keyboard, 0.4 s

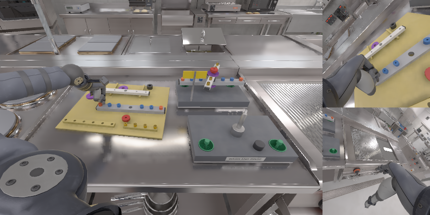R 516 149 3, 0 100 0, 66 0 75, 96, tips 15 -12 123, 21 106 124, 4 106 125, -13 107 122, -28 104 102. L -273 451 585, 0 100 0, -14 0 -99, 0, tips 21 -44 80, 17 -48 125, 6 -44 75, -10 -40 66, -23 -38 59. Base. Head 41 39. Camera 500, 0 64 77, 100 0 0

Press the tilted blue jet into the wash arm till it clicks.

L> d30 r16 s1
